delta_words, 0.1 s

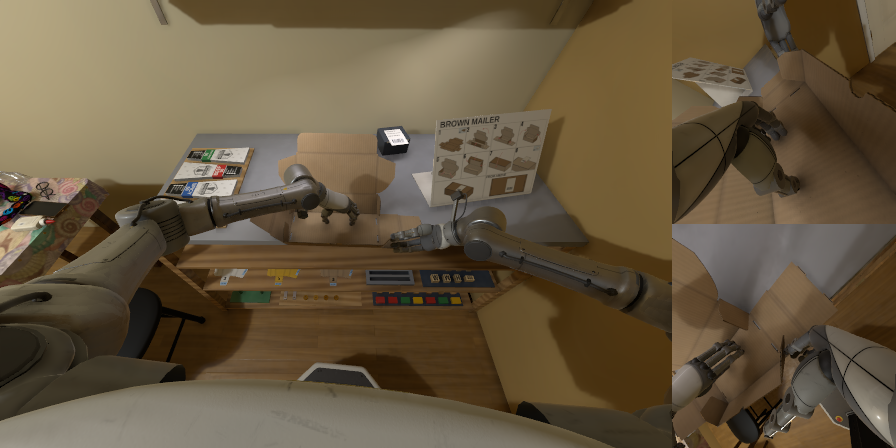R 174 581 388, -97 24 3, 24 90 36, 104, tips 9 -10 133, 24 111 135, 7 113 135, -12 113 132. L 7 653 506, 1 99 12, -100 1 -5, 69, tips 12 -11 134, 24 -96 135, 7 -98 135, -12 -100 131. Base. Head 5 53. Camera 1492, 0 80 60, 100 0 0

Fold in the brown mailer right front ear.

R left 18 up 7 away 27 tipaway 0t500500500i502503499m500500500r500499499 L left 3 down 9 near 1 tipleft 1 open 7t499506500i500499500m500500500 B500500500 E501500
